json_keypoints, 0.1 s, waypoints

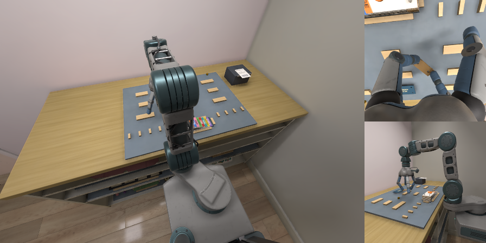R 533 96 1059, 2 0 -100, 77 64 1, 43, tips 0 -30 157, 111 0 148, 0 32 157, -112 0 148. Base. Head -17 53. Camera 11 141 1545, 58 -17 -80, -29 -96 0
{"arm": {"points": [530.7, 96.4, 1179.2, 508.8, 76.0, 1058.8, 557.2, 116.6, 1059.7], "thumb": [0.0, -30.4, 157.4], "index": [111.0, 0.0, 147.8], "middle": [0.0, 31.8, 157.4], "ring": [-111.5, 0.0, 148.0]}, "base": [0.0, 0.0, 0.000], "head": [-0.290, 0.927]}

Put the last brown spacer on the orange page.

{"arm": {"points": [438.5, 90.8, 1179.4, 415.4, 83.9, 1059.4, 461.4, 97.7, 1059.3], "thumb": [0.0, -27.5, 156.6], "index": [111.1, 0.0, 147.8], "middle": [0.0, 26.7, 155.7], "ring": [-111.4, 0.0, 148.1]}, "head": [-0.297, 0.918]}
